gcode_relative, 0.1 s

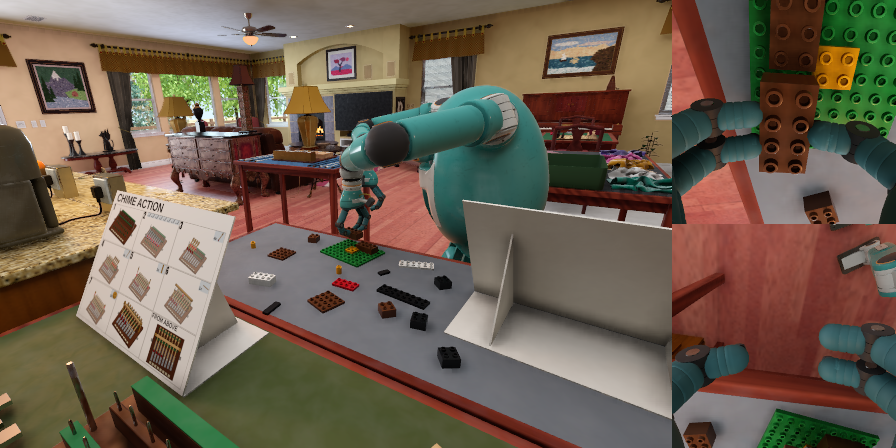R 341 -38 73, 1 0 -100, -95 32 -1, 42, tips 0 -30 130, 12 29 131, -12 29 130. L 383 140 47, 0 0 -100, 66 75 0, 26, tips 0 23 129, 12 -20 130, -12 -21 130. Base. Camera 350 1147 436, 8 -94 -33, -100 -7 -4

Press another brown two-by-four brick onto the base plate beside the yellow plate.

T2 G91 G1 X0.4 Y-0.9 Z-2.0 A0.2 B-0.1 C0.2 S11.4
